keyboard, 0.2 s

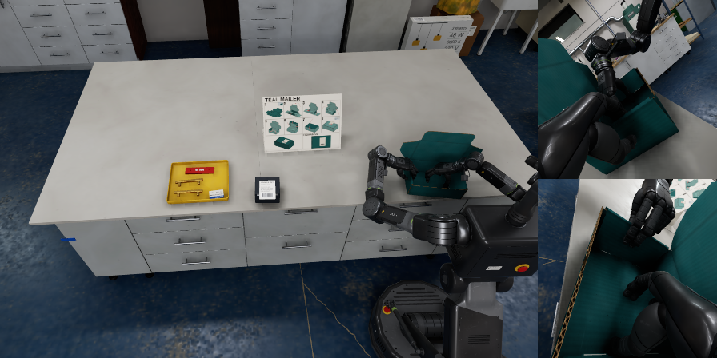R 850 1449 1215, -1 100 1, -89 -1 45, 66, tips 14 3 124, 23 84 125, 7 85 125, -10 41 65, -22 39 59. L 700 1415 1213, 44 90 -5, -89 44 12, 11, tips 15 -38 122, 22 -64 125, 6 -64 125, -10 -43 56, -22 -42 51. Base. Camera 1466, 0 76 65, 100 0 0

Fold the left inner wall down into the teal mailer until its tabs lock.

R> x2 L> x11
